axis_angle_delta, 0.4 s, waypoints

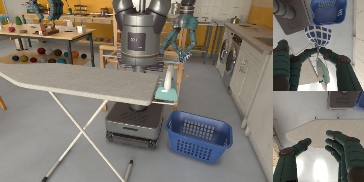R 562 -485 1213, 0 0 -100, 0 100 0, 60, tips 0 -45 232, 37 42 235, 0 43 235, -37 43 235. L 404 364 1017, -1 1 -100, 28 96 1, 2, tips 0 17 230, 37 -136 228, 0 -13 231, -37 -124 232. Camera 1642 345 1340, -87 -19 -46, -23 97 3

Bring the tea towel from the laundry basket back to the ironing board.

right position: 0.0 -0.1 0.0; rotation: 0.95 0.11 -0.29 0.1; gripper: 6.0; thumb: 0.0 0.0 0.0; index: 0.0 0.0 0.0; middle: 0.0 0.0 0.0; ring: 0.0 0.0 0.0
left position: 4.9 -14.2 3.6; rotation: -0.19 0.02 0.98 4.6; gripper: 0.0; thumb: 0.0 -2.1 -1.0; index: 0.0 -0.6 -0.4; middle: 0.0 2.8 -1.4
